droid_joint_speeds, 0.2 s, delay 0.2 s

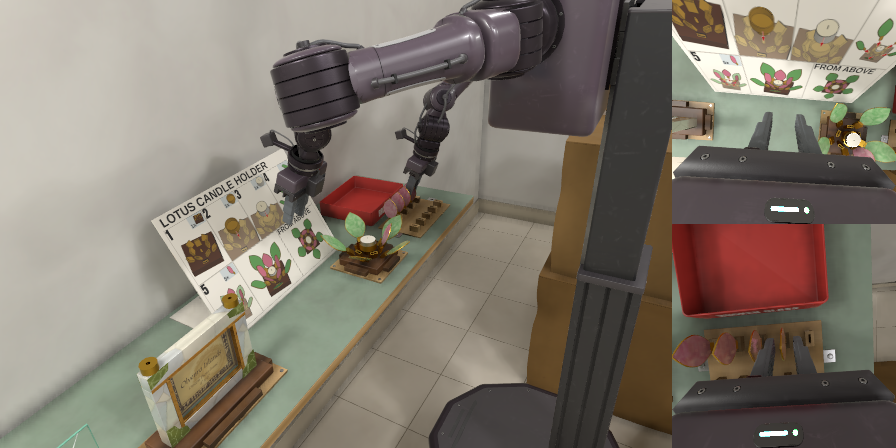R joints 64 55 -108 103 -36 -35 -56, 448 -238 64, 34 0 -94, 0 -100 0, 24. L joints 86 65 -102 116 -62 -24 -44, 480 259 222, 35 0 -94, 0 -100 0, 30. Torso joints 878. Base. Camera -143 982 713, 51 -71 -48, -84 -54 -9

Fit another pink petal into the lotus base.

[0.00, 0.00, 0.00, 0.00, 0.00, 0.00, 0.00, 1.00, 0.00, 0.00, 0.00, 0.00, 0.00, 0.00, 0.00, 0.72, 0.000, 0.000, 0.000, 0.00]
